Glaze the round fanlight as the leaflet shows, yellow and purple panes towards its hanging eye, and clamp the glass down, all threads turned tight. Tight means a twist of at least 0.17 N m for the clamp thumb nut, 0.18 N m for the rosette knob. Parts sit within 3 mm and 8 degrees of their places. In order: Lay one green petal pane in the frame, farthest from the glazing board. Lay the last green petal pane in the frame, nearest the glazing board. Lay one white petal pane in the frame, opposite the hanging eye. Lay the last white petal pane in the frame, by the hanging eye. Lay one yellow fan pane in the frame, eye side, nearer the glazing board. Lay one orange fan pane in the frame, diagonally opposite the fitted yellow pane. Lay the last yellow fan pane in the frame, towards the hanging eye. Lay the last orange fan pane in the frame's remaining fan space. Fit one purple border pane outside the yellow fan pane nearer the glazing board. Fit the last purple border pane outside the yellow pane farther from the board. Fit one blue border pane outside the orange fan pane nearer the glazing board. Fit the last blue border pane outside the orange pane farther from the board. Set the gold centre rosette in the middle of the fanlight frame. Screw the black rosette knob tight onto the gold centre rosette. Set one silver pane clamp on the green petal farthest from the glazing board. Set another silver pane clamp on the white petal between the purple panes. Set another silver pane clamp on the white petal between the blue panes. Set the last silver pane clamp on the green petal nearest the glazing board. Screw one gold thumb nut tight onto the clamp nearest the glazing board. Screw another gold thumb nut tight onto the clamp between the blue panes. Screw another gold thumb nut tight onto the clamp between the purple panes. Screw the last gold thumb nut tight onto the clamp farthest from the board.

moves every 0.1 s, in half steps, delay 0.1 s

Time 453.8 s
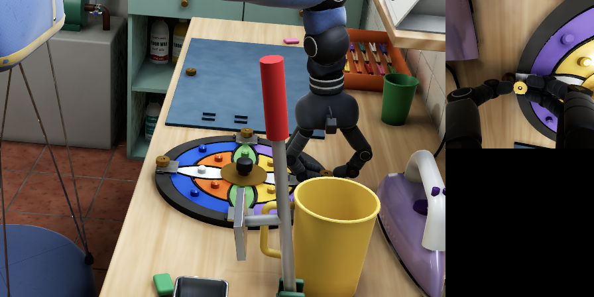C527 R563665546514599499401514500020t500477658i515521660m485520660e453555509

R497496503487400499500
R498496505485398500500
R497498503487400501500m500501501
R499498503487400501500e508476512
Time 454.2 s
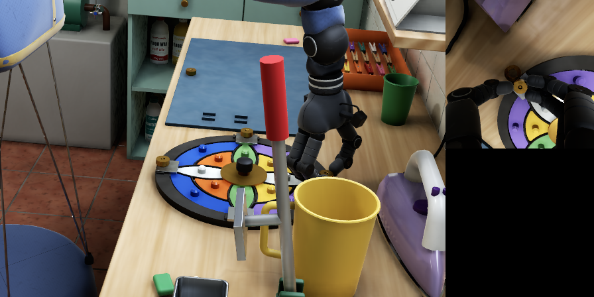C527 R563665547514599499427510432021t500477658i515521660m485520659e453550511

R498496501487400499500t500502499i500498499m500499500
R496496502487400499500t500504499i500497499m500498500
R496498502487398501500t500508497i500494498m500495498
R496496502487400501500t500512494i500491496m500491496e509472516
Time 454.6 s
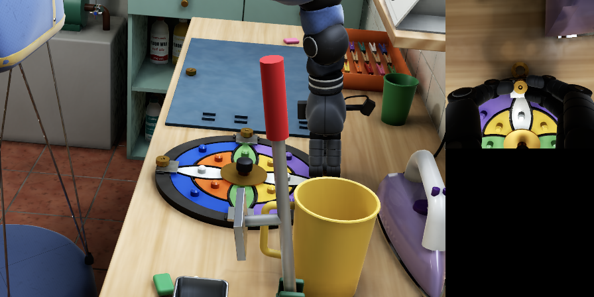C527 R563665547514599500492501400018t500479658i515520659m485519659e453544513

R498496501489430500500
R498494501500506500500t500510495i500493497m500494497
R498494501510570498500t500511495i500492497m500492497
R499494498513598499500t500512495i500491497
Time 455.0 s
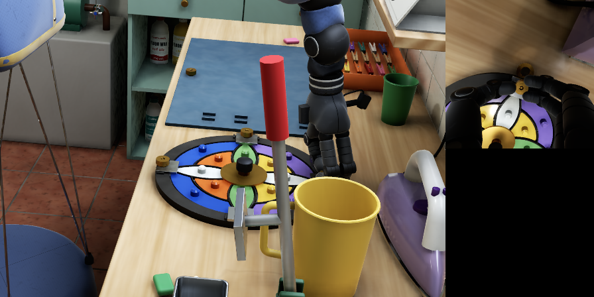C527 R563665547513599499516497401011t500482657i515516658m485516658e455540515

R497496499513602499500t500512494m500491497
R498496501513602499500t500513493i500491496
R498498501514600498500e498530490
R497498499514600498500
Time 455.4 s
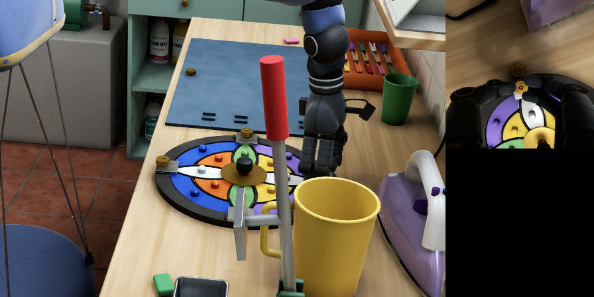C527 R563665547514599499447506416011t500482658i515516659m485515659e453547512

R497498499515602500500
R497498499515602500500
R496498502513600499500
R496498502513600499500e500524496
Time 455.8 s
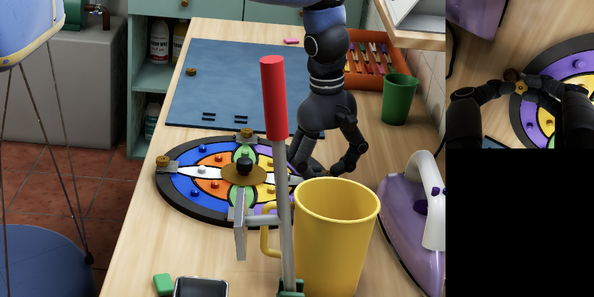C527 R563665546514599499404513474011t500482659i515516659m485515659e453552510

R496500502515602500500
R496500502515602500500
R496500502515600500500
R496500502514602498500e500528496
